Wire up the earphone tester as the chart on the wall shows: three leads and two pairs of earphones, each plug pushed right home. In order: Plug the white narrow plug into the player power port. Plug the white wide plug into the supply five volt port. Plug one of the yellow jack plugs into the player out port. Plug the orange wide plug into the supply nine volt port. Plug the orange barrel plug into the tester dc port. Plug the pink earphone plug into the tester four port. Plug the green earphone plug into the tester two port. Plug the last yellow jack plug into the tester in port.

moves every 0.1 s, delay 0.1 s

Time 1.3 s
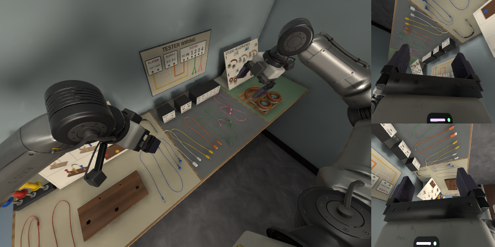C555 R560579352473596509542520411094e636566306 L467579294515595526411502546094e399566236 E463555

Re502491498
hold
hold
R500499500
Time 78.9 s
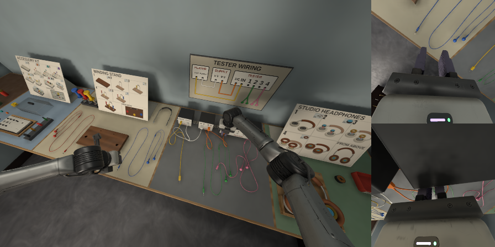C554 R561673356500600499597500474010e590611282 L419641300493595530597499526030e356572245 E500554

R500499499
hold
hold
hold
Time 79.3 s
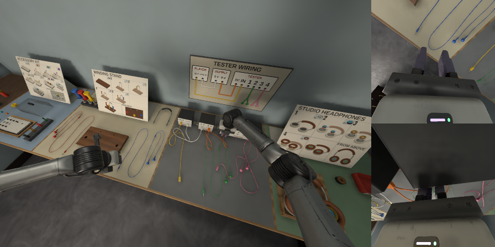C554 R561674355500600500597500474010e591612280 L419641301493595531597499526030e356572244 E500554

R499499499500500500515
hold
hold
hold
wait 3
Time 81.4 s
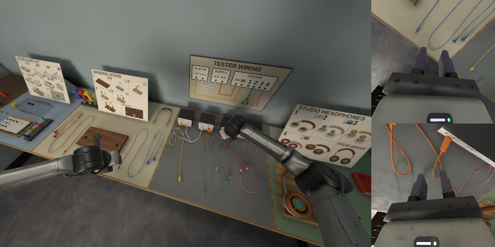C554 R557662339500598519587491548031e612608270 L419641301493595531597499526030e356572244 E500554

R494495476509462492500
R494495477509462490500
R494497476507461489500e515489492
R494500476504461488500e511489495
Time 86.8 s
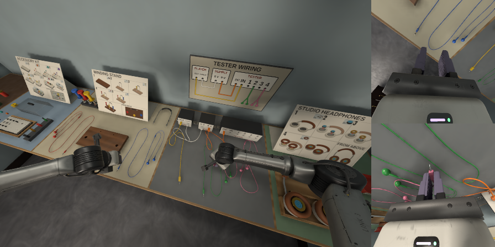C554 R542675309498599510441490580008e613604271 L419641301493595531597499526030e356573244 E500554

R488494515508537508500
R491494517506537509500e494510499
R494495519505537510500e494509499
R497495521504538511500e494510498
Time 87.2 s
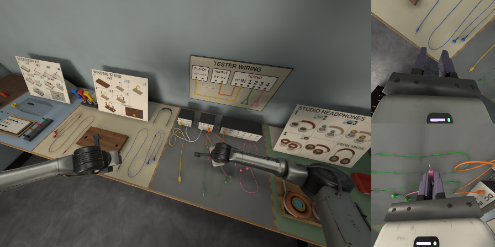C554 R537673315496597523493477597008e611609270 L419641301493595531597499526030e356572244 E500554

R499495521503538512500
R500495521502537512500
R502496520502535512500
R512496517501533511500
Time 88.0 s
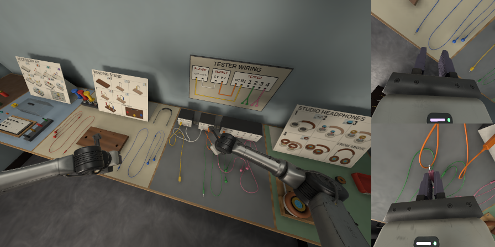C554 R548669330496595532585487550008e615615263 L418641301493595531597499526030e356573244 E500554

R561497498496520503500e529487479
R562498498495521502500e526488479
R561498499496521502500e524487480
R561498499496521502500
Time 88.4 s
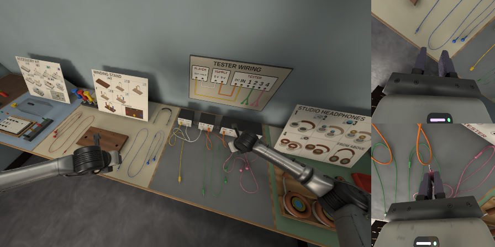C554 R574668329501597526597493522008e626609254 L419641301493595531597499526030e356573244 E500554

R562497498497521502500
R561498498497521502500
R559498499497520501500
R552498499497518501500
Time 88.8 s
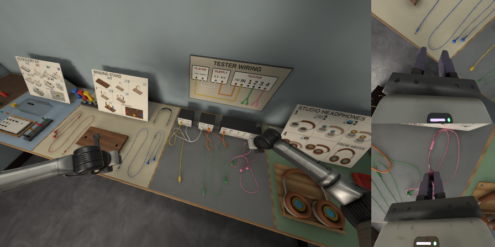C554 R600667329505598520600497492008e634604247 L419641301493595531597499526030e356572244 E500554

R541499499498514500500
R526499499499509500500
R513500499500505500500
hold
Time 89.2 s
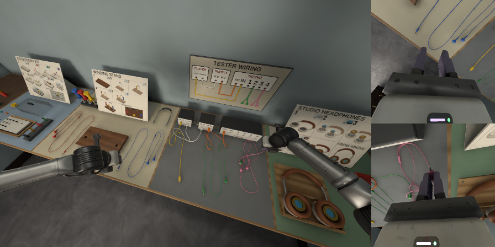C554 R615666328507598517597497474008e636603244 L419641301493595531597499526030e356572244 E500554

hold
hold
hold
hold
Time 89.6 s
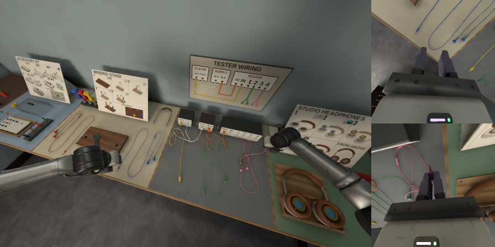C554 R616666328508598517596497473008e636603244 L419641301493595531597499526030e356572244 E500554

hold
hold
R498501502498500501500
R494504505496500502500
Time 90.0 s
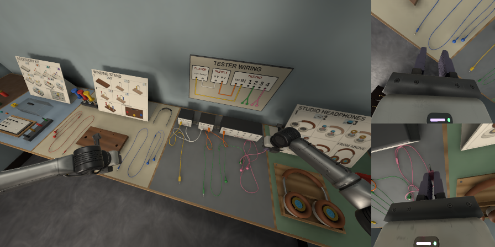C554 R616666328508598517596497473008e636603244 L419641301493595531597499526030e356572244 E500554

R487509510493500503500
R481512513490500504500
R481512515490500504500
R486510514493500504500
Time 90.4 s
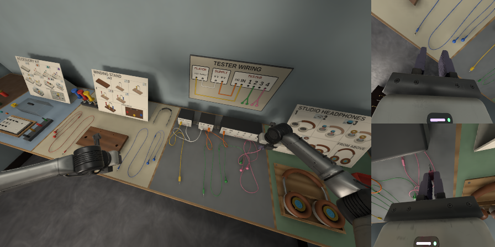C554 R609671333502600503596499473008e627607254 L419641301493595531597499526030e356572244 E500554

R494507511496500502500
R501504509
R503501508
R502500508
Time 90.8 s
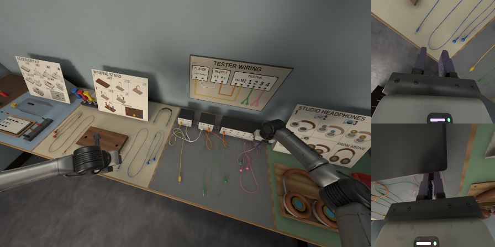C554 R608673338500600500596500474008e623609259 L419641301493595531597499526030e356572244 E500554

R502499508
R502500507
R501499505
R501499504
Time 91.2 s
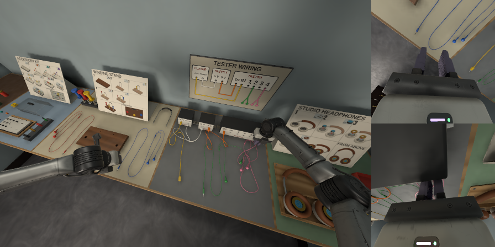C554 R609673340500600499596500473008e621609262 L419641300493595530597499526030e356572244 E500554

R501499504
hold
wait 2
R501499504
R502499506
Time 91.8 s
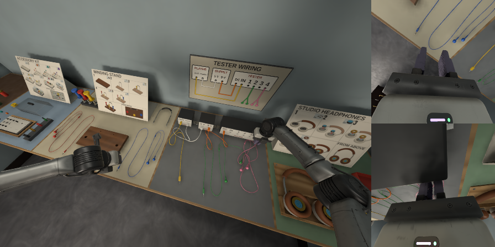C554 R609673340500600499596500473008e620608262 L419641300493595530597499526030e356572244 E500554

R502499508
R503499510
R503499511
R503499512
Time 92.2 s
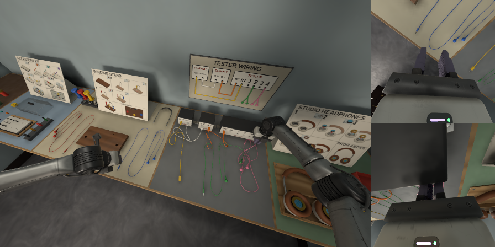C554 R609673341500600499596500474008e619608264 L418641300493595530597499526030e356572245 E500554

hold
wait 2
R502499509
hold
R502499508
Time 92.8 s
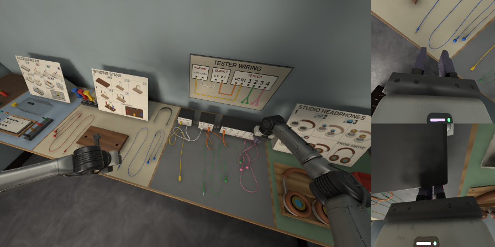C554 R610673343500600498596500474008e618608265 L418641300493595530597499526030e356572245 E500554

R501499504e503497499
R500499501
R500499500
hold
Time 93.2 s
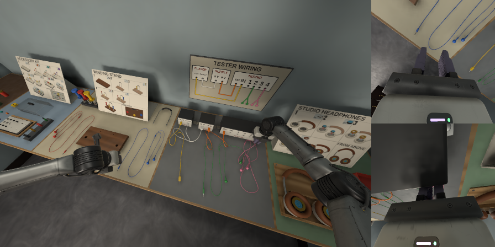C554 R610673342500600499596500474008e619608264 L419641301493595531597499526030e356572244 E500554

hold
R499499500500500500515
hold
hold
hold
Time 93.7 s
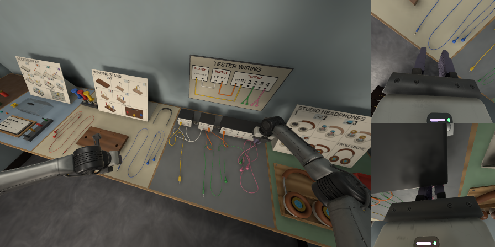C554 R609673342500600499596500473019e619608263 L419641301493595531597499526030e356572244 E500554

hold
hold
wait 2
R500498499500500500508
R500495498
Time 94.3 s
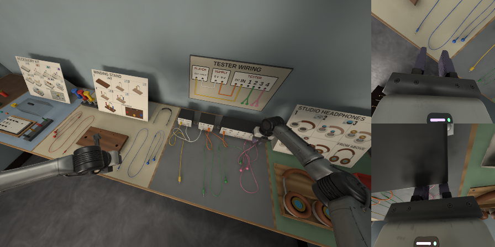C554 R609673342500600500596500473023e619608263 L419641301493595531597499526030e356572244 E500554

R498490495501498500500
R494485491501494500500
R487483485503486500500
R480485480504478499500
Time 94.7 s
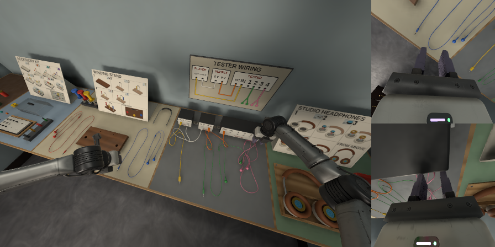C554 R607668339500600501598500480031e623606261 L419641301493595531597499526030e356573244 E500554

R473489477505470498500
R469493476506464497500
R467496475507462496500
R467496475507462495500
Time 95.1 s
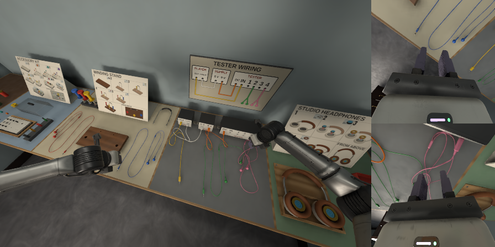C554 R594663328502599512595495532031e631604251 L419641301493595531597499526030e356572244 E500554

R467496475507462494500
R467495475506461493500e507494493
R467495475506462491500e505494497
R467495475506463490500
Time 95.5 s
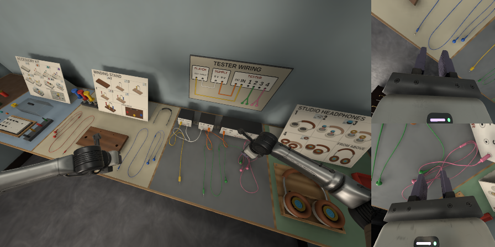C554 R582662319502598521567482572031e633603248 L419641301493595530597499526030e356572244 E500554

R466497474505463490500
R466498474504462490500
R466501474502462490500
R466503474500463491500
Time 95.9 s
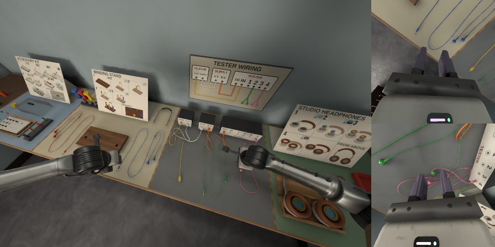C554 R566660306502595530508469595031e633603249 L419641301493595531597499526030e356572244 E500554

R466506473499463491500
R466508472498462492500
R465508472497461492500
R465507473498462492500e484505518
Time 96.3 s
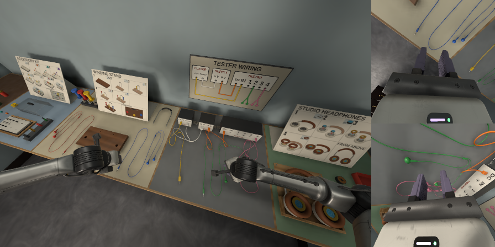C554 R551663294498596528452474584031e628606254 L419641301493595530597499526030e356572244 E500554

R465507473499462492500
R466508472499462493500
R466508472499462494500
R467508473500463494500
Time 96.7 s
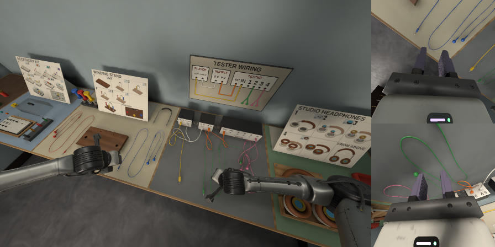C554 R538666284494597525416481551031e622608260 L419641301493595531597499526030e356572244 E500554

R471507477500467495500
R477505482500474496500
R485503488500483498500
R493501494500491499500
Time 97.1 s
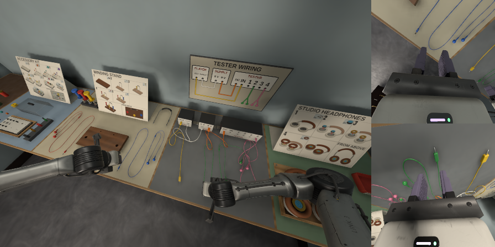C554 R526669275490597522401488508031e612611268 L419641301493595531597499526030e356572244 E500554

R498500498
hold
hold
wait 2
R499504501498501499490
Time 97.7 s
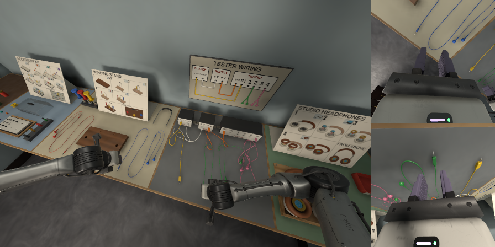C554 R526669274490597521401488505031e611611269 L419641301493595531597499526030e356572244 E500554

R497510502494501497500
R494518504488502495500
R492524505485503493500
R494524504488503494500
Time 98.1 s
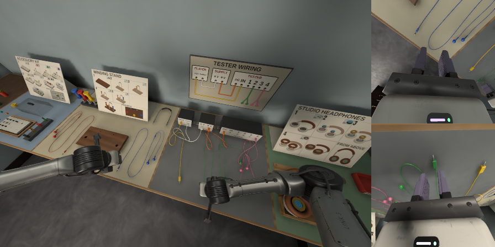C554 R524674275495599510401494509021e605613272 L419641301493595531597499526030e356572244 E500554

R497520502493502497500
R500513500497500499500
R501507500
R500503500500500500500
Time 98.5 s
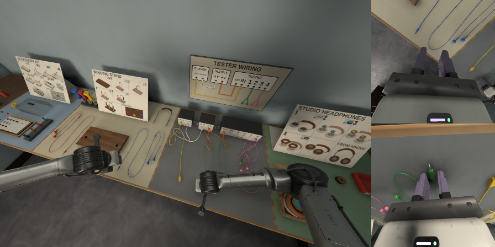C554 R523682276500600500401500511021e602616272 L419641301493595531597499526030e356572244 E500554

hold
hold
hold
hold
R500499501500500500479
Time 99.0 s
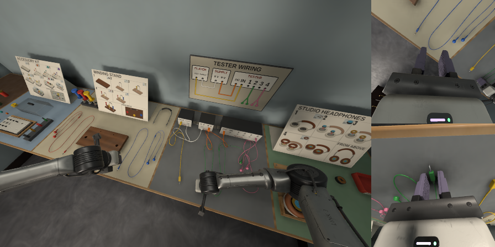C554 R523682276500600500401500511021e602616272 L419641301493595531597499526030e356572244 E500554

hold
R500500500
hold
hold
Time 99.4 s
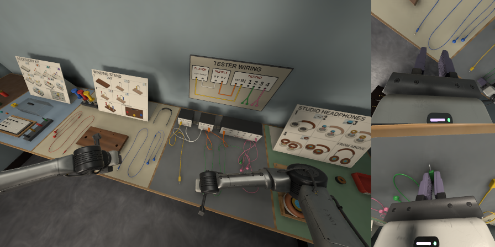C554 R523682276500600500401500511009e602616272 L419641301493595531597499526030e356572244 E500554

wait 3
R500499500
R500496500500501500500
R499490502501504500500
R497486505502509501500
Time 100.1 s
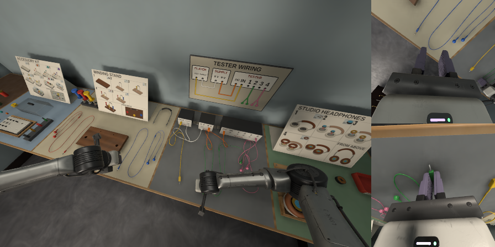C554 R523681276500600500401500512008e602615273 L419641301493595531597499526030e356572244 E500554

R494486509503518503500
R491489512505527504500
R489492514506533505500
R488494515506536507500
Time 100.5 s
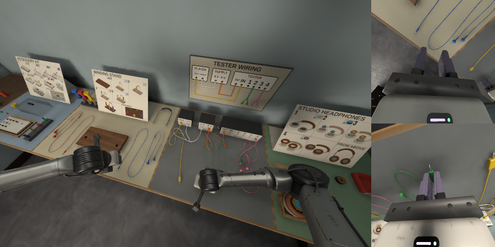C554 R520676280497600507409494541008e602617271 L419641301493595531597499526030e356572244 E500554

R488495517505537508500
R489496518504538509500
R491495520504538509500
R494495523503538509500
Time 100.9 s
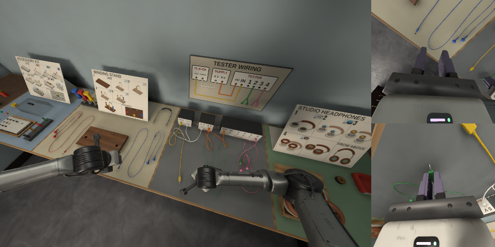C554 R515673287491598517445481582008e600624268 L419641301493595531597499526030e356572244 E500554

R498496527502537510500e497508495
R501496530501537510500e497507495
R503496532500537510500
R503496532500537510500
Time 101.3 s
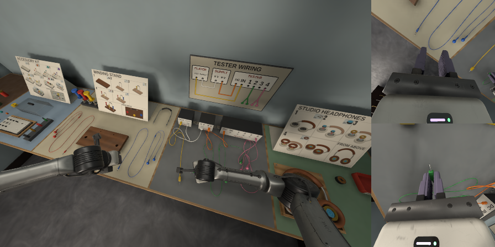C554 R514672299489596524499475597008e598628265 L419641301493595531597499526030e356572244 E500554

R503496532500537511500
R505496531500536511500
R514496528498535510500
R524497525496533509500
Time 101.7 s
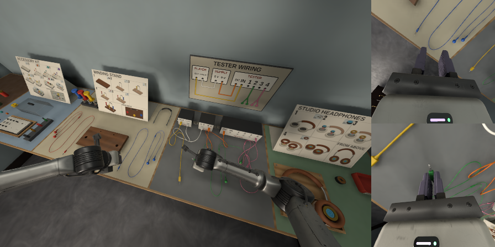C554 R516670313489595529553481583008e595632263 L419641301493595531597499526030e356573244 E500554

R539498521494530507500
R550498517492527505500
R557499514491526504500
R559499513490526503500
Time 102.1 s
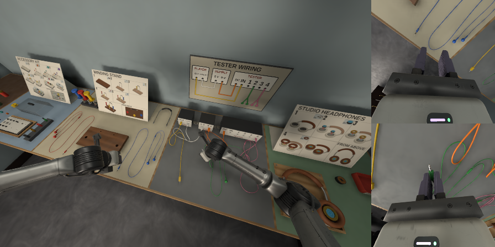C554 R531669320491596526582493557008e600631260 L419641301493595531597499526030e356573244 E500554

R559499513490526502500e523489493
R559499514491526501500
R559499514491526500500
R559499514491526500500
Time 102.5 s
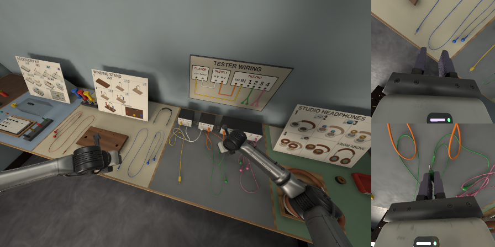C554 R559668327496599513598502518008e612626256 L419641301493595531597499526030e356572244 E500554

R557499514492525499500
R553500515493523498500
R542504517495518498500
R530508520497512499500
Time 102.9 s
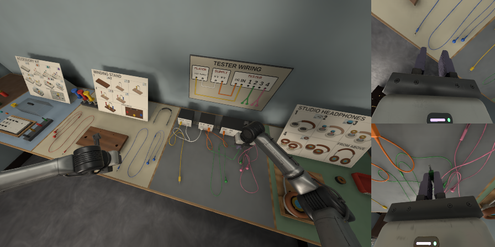C554 R583669333499600502598501482008e614622257 L419641301493595531597499526030e356572244 E500554

R517509519498507499500
R508509517
R503507512
R500504506
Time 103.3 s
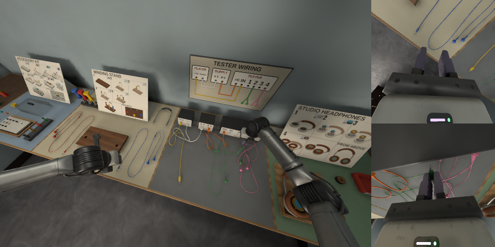C554 R590672341500600499596500473008e610622262 L419641301493595531597499526030e356572244 E500554

R500501502
hold
R500500500
hold
hold
